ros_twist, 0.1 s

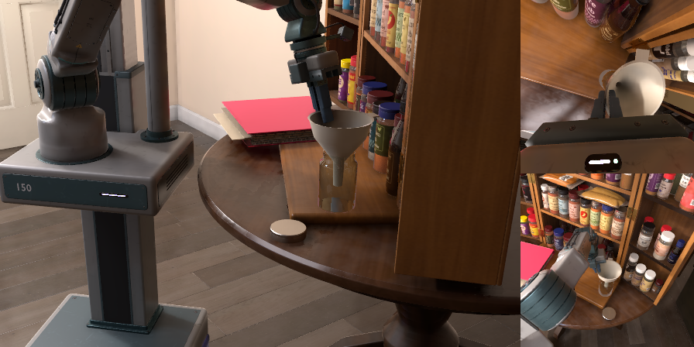R 95 550 171, 14 28 -95, 73 62 29, 7. Camera 1353 646 554, -91 -16 -37, -18 98 1

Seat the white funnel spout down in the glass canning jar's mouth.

twist: {linear: {x: 0.000, y: 0.000, z: 0.000}, angular: {x: 0.00, y: 0.00, z: 0.00}}
gripper: {position: 0.032}
